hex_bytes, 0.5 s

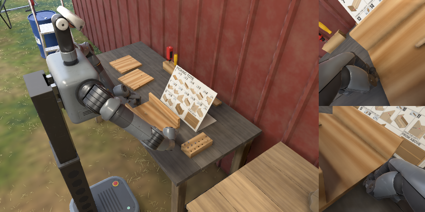R 39 1276 1139, -21 97 13, 51 0 86, 0, tips 37 64 102, 25 45 63, 6 40 64, -13 37 60. L -192 1264 1466, -1 100 5, -80 2 -60, 0, tips 36 -65 102, 25 -46 65, 6 -40 65, -13 -37 59. Base. Camera 2048, -1 66 76, 100 1 0

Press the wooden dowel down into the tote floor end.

66F73573B800800800FFF80D8067F380280E7F780080080080080080062D7F37C7800800800FFF80E7FC800800800800800800800800800800800800800
